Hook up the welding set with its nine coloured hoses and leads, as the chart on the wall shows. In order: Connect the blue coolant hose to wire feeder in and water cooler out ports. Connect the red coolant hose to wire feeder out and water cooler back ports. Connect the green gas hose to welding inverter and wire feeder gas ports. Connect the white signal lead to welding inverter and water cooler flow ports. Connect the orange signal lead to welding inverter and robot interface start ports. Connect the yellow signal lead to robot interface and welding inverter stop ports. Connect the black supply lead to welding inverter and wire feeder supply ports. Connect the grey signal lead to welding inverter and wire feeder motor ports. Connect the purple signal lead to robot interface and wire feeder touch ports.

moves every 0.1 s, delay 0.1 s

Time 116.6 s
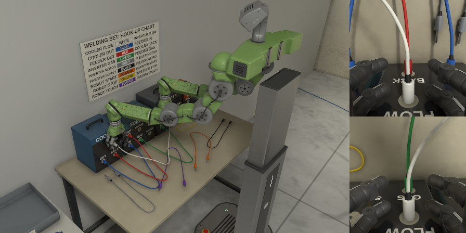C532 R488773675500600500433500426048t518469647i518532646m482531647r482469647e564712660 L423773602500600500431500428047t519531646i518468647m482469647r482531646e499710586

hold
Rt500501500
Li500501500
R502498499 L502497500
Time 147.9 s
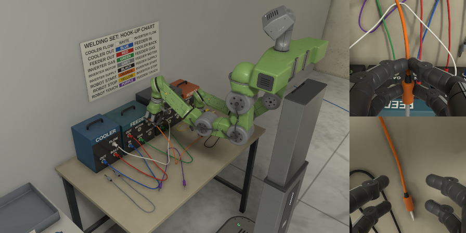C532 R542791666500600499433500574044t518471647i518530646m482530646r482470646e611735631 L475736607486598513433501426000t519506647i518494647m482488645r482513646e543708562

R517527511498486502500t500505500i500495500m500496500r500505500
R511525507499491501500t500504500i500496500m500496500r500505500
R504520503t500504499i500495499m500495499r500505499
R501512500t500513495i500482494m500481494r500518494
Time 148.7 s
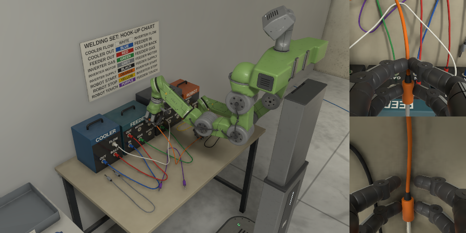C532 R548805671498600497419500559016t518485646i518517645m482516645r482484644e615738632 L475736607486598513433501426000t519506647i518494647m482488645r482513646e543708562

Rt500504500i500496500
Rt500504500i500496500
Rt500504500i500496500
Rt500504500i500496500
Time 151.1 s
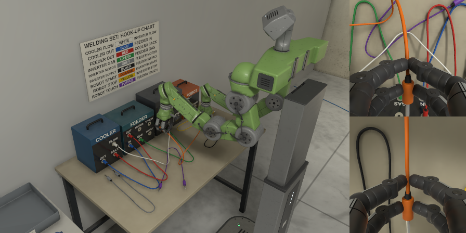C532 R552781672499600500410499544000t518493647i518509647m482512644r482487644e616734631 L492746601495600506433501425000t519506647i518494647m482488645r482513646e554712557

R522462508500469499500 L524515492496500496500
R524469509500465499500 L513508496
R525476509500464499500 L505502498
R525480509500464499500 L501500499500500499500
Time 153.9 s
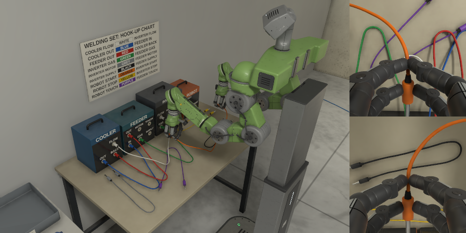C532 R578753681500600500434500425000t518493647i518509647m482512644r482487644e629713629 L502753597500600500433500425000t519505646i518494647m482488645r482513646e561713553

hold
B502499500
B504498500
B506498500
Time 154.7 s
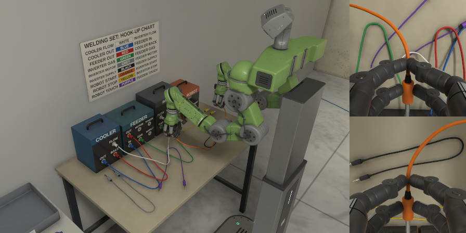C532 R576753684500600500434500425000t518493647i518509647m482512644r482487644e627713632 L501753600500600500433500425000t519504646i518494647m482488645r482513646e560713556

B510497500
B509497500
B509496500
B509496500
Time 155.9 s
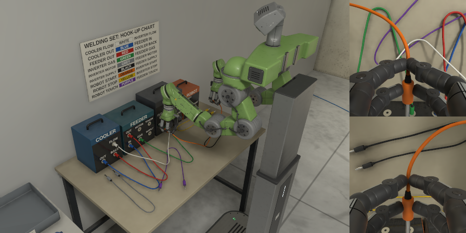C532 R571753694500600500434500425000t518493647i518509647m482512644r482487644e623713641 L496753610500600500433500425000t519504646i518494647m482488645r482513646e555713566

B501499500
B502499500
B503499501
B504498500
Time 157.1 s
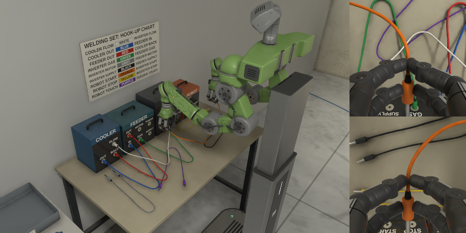C532 R568753700500600500434500425000t518493647i518509647m482512644r482487644e619713648 L493753616500600500434500425000t519504646i518494647m482488645r482513646e552713572

B510496500
B509496500
B509497500
B508497500
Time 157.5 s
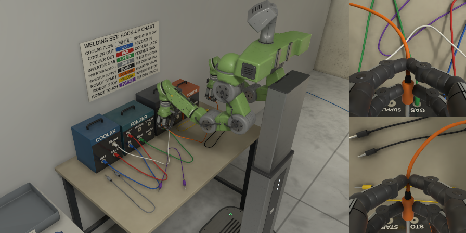C532 R566753705500600500434500425000t518493647i518509647m482512644r482487644e617713652 L491753620500600500434500425000t519504646i518494647m482488645r482513646e550713576

B507497500
B507497501
B506498500
B504498500
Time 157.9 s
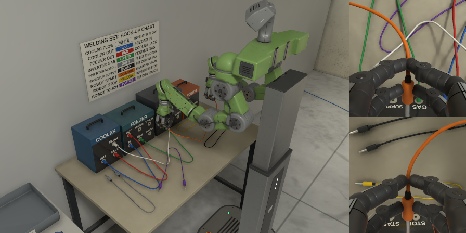C532 R564753708500600500434500425000t518493647i518509647m482512644r482487644e616713655 L489753623500600500434500425000t519504646i518494647m482488645r482513646e548713579

B503499500
hold
hold
B501499500
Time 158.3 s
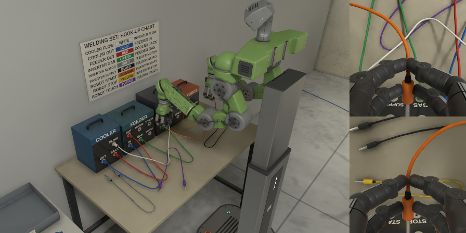C532 R564753709500600500434500425000t518493647i518509647m482512644r482487644e615713656 L488753625500600500434500425000t519504646i518494647m482488645r482513646e547713580

B504498500
B506498500
B507497500
B508497500
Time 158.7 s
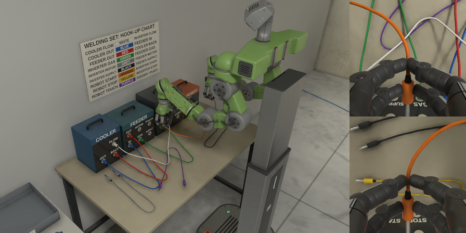C532 R563753710500600500434500425000t518493647i518509647m482512644r482487644e614713658 L488753626500600500434500425000t519504646i518494647m482488645r482513646e546713582

B509496500
B509496500
B509497500
B508497500
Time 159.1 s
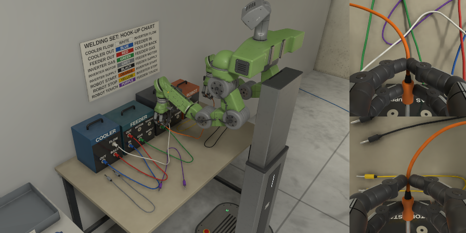C532 R561753714500600500434500425000t518493647i518509647m482512644r482487644e613713661 L486753630500600500434500425000t519504646i518494647m482488645r482513646e545713585

B506497500
B505498500
hold
hold
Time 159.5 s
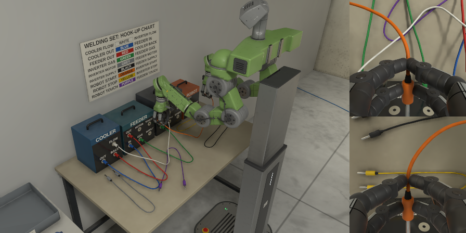C532 R560753717500600500434500425000t518493647i518509647m482512644r482487644e611713664 L485753632500600500434500425000t519504646i518494647m482488645r482513646e544713588

hold
hold
hold
hold
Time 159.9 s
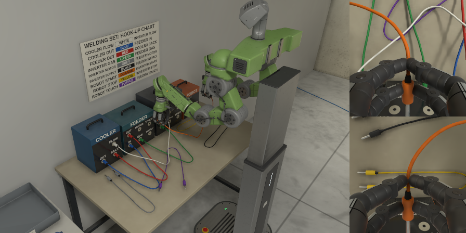C532 R560753717500600500434500425000t518493647i518509647m482512644r482487644e611713664 L485753632500600500434500425000t519504646i518494647m482488645r482513646e543713588

R501502501 L502500502
R502512503 L508501509
R503524506 L516502518
R505538511 L525503530
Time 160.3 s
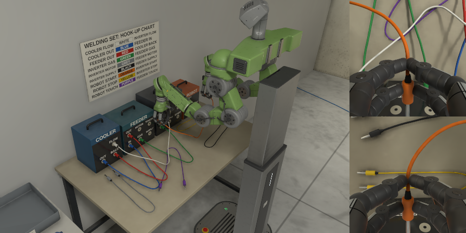C532 R560755717500600500434500425000t518493647i518509647m482512644r482487644e611715664 L486753634500600500434500425000t519504646i518494647m482488645r482513646e544713588

R507549514 L532503539
R508555516 L535503543
R506554516 L536504543
R502549517 L535504543
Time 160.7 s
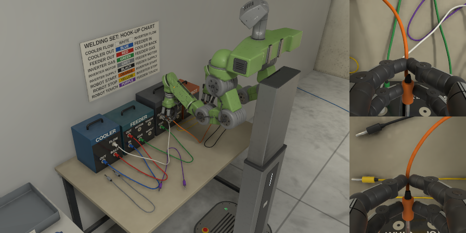C532 R562775723501600499434500425000t518493647i518509647m482512644r482487644e611725666 L498755649500600500434500425000t519504646i518494647m482488645r482513646e546713592

R498541517e498508504 L535505542e501501521
R492524517e491501513 L535504543e501500524
R487509515e493499509 L535505543e502499526
R490501509 L534510542501500500500
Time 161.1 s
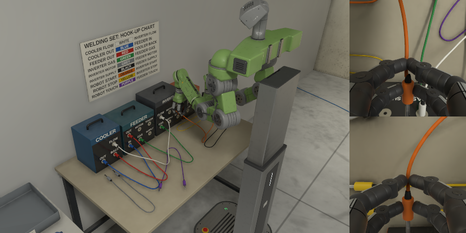C532 R561792731500600499434499425000t518493647i518509647m482512644r482487644e609729670 L514757668500600499434499425000t519504646i518494647m482488645r482513646e547712601

L532517539
L527527533
L521538526
L514548518t499474483
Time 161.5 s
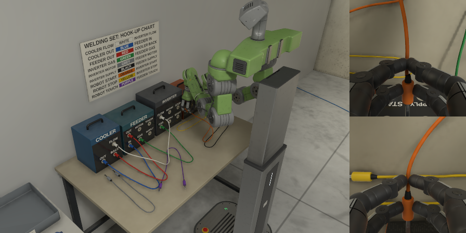C532 R559793733500600499434500425000t518493647i518509647m482512644r482487644e607729673 L527765685500600499434499425000t519504646i518494647m482488645r482513646e548713612

L507551512
R499499499 L500548510
L495540512
R500499499 L489524513
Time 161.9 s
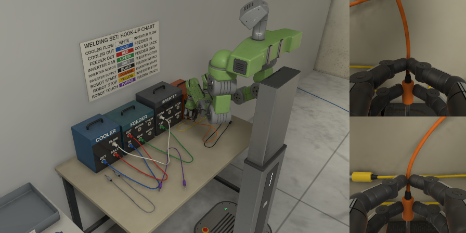C532 R559793733500600500434500425000t518493647i518509647m482512644r482487644e607729673 L531786692500600499434499425000t519503646i518494647m482488645r482513646e549719618

L486509513
L490501507
L496499501
L499499498
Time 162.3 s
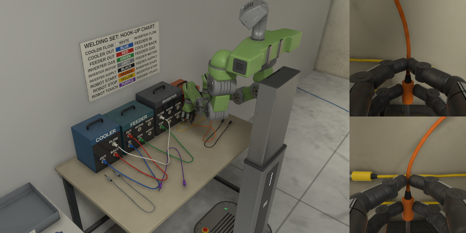C532 R559793733500600500434500425000t518493647i518509647m482512644r482487644e607729673 L527792698500600499434500425000t519503646i518494647m482488645r482513646e546719624

hold
hold
hold
R499500499
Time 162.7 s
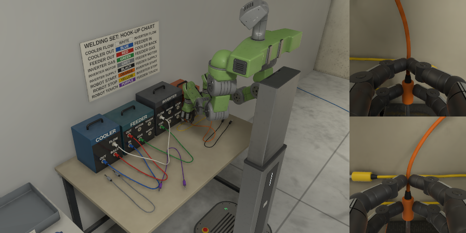C532 R559793733500600500434500425000t518493647i518509647m482512644r482487644e607729673 L527792697500600500434500425000t519503646i518494647m482488645r482513646e546719623

hold
hold
R500499498
hold
hold
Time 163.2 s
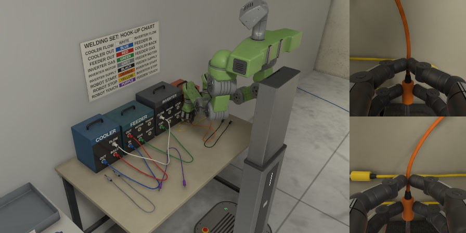C532 R558793733500600500434500425000t518493647i518509647m482512644r482487644e606729673 L527792698500600500434500425000t519503646i518494647m482488645r482513646e546719623

hold
R494498504 L494499504
R489497509 L488499508
R487497511 L487498510
R488497510 L488498509
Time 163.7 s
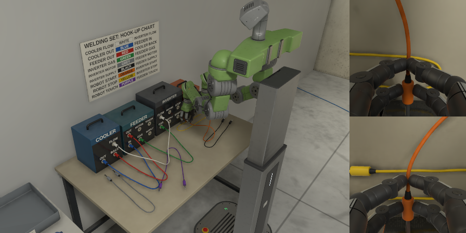C532 R556792735500600500434500425000t518493647i518509647m482512644r482487644e604728675 L524792700500600500434500425000t519503646i518494647m482488645r482513646e545718626

R490497508 L489497508
R491496507 L490497506
R491497506 L491497506
R490497507 L490498508
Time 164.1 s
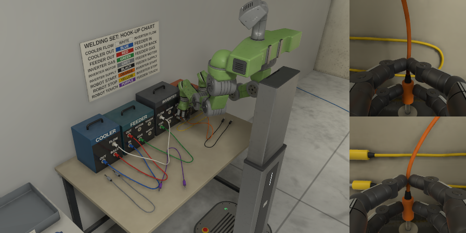C532 R552792740500600499434499425000t518493647i518509647m482512644r482488644e600726680 L519792704500600499433500425000t519504646i518494647m482488645r482513646e542715631

R488498510 L487498510
R488500510 L487500510
R489497509 L488498509
R490498509 L488498509
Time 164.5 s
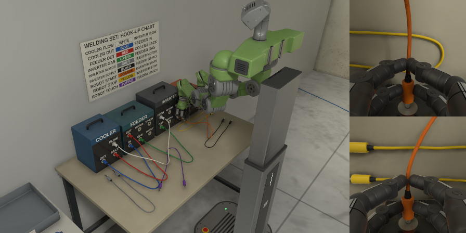C532 R550792741501600499433499425000t518493647i518509647m482512644r482487644e597724684 L518792705500600499433499426000t519503646i518494647m482488645r482513646e539712635

R491499507 L490499509
R493499505 L493500506
R495498503
hold
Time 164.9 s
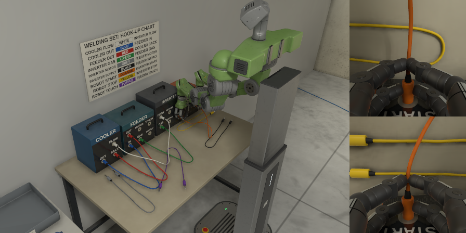C532 R548792743501600499434499425000t518493647i518509647m482512644r482487644e596724685 L516792707500600499433500426000t519503646i518494647m482488645r482513646e538711637

hold
hold
R498498501 L498499501
R500498498i500460472m500468481r500532481 L500499499t499475483i500539471m500536476
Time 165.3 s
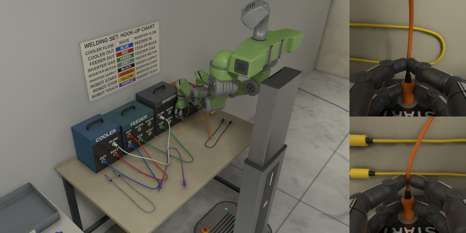C532 R548792743500600499434499425000t518493647i518509647m482512644r482487644e596724685 L516792707500600499433500425000t519503646i518494647m482488645r482513646e538711637

R500499498t500519488i500472483m500478489r500522489 L500500499t499486490i500527482m500526485r500473485
Rt500496497i500499496m500499499r500501499 Lt499508499i500500496m500502497r500497497
R500498498t500480499i500519500m500516503r500485502 Lt499522501i500479500m500484501r500514501
Rt500478499i500523500m500519502r500482502 Lt499526502i500474500m500481501r500518501
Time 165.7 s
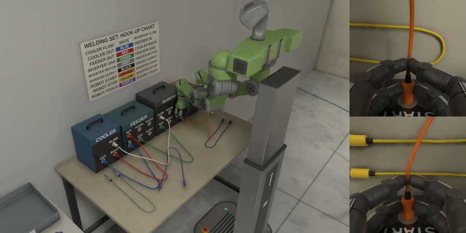C532 R548792743500600499434500425001t518491647i518508646m482512644r482487645e597724684 L516792707500600500434500425000t519505645i518495646m482488645r482514646e539712635

Rt500479501i500524501m500520502r500481502 Lt500524502i500471502m500480502r500519502
Rt500492501i500511501m500509501r500491501 Lt500509501i500487501m500491501r500509501
Rt500499500i500503500m500502500r500498500 Lt500501500i500497500m500498500r500502500
Rt500502500i500499500r500502500
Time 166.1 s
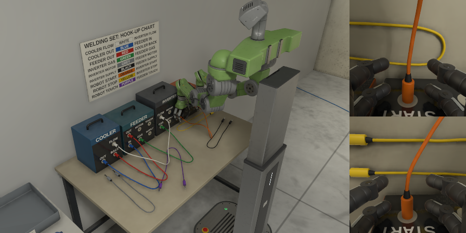C532 R548792743500600500434500425047t518468646i518531646m482531646r482468647e597724683 L515792707500600500434500425048t518532647i518468646m482469647r482531647e539712635

Ri500498500 Li500503500
Rm500499500 Lm500501500r500499500
Li500501500
R501498498 L501497498
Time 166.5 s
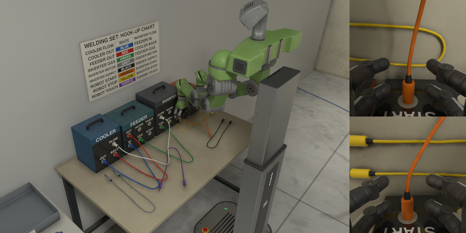C532 R548792743500600500434500425044t518470646i518530646m482530646r482470647e597724683 L516792707500600500434500425044t518530647i518470647m482470646r482530647e539712635

R505490495 L505490494
R510481490 L509480488
R514472486 L511472481
R517467484 L509467474
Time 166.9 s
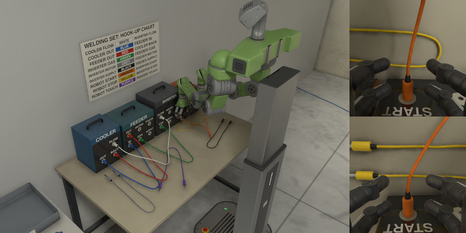C532 R551786740500600500434500425043t518470646i518530646m482530646r482470647e599725681 L518786704500600500434500425043t518530647i518470646m482470646r482530647e541713631

R520461482500501500500 L505464466
R522458481500505499500 L501463460e505503469
R519463483500518499500 L494466455e504501468
R514473488499531499500e506496494 L488473452
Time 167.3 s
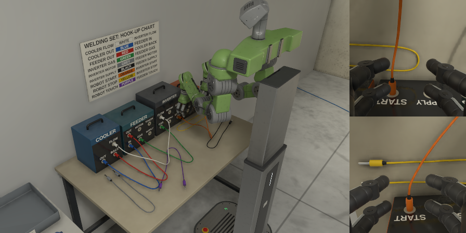C532 R559769733499600501429500430043t518470646i518530646m482530646r482470647e606722673 L520770690499600501433501425043t518530647i518470646m482470646r482530647e545715618

R508487493499539499500 L480485450
R502496498499542499500 L473493450
R500500500499542500500 L470498451
R500501500499542500500 L470500451
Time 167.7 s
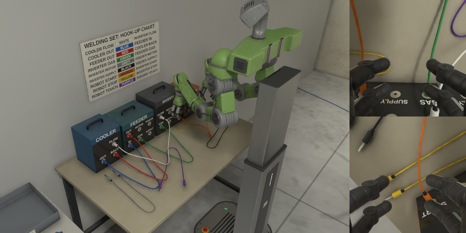C532 R562765731500600500402500480043t518470646i518530646m482530646r482470647e608722672 L510765669500600501434501425043t518530647i518470646m482470646r482530647e546716602

R501501499500543500500 L469500450
R501500499500543500500 L470501449
R501500499500541500500 L470501450
R501500499500539500500e499501501 L469501450
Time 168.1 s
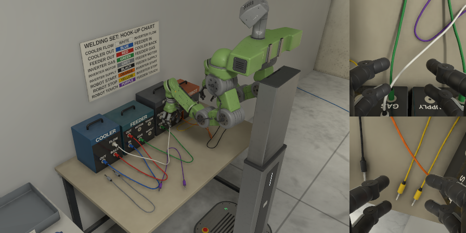C532 R562765731500600500409500542043t518470646i518530646m482530646r482470647e607725673 L497765648500600501433501425043t518530647i518470646m482470646r482530647e546717592

R501500499500532500500 L469500450
R500500500500522500500 L470501450e496506491
R500500500500511500500 L470501450e494506493
L469501451e491504494
